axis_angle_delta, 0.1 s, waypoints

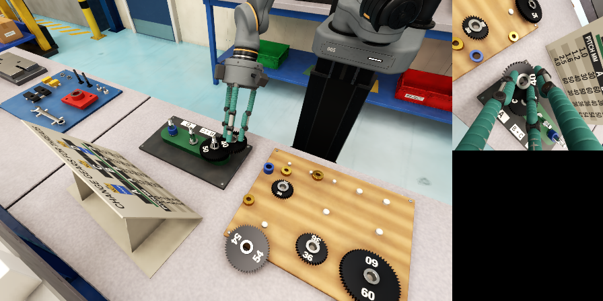R 574 -132 972, 55 15 -82, 79 22 57, 37. Base. Camera 947 140 1436, -52 -41 -75, -58 81 -5

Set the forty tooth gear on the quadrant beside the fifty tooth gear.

position: 0.4 -8.0 0.2; rotation: -0.03 -0.01 -1.00 13.6; gripper: 3.1
base: 0.0 0.1 0.0
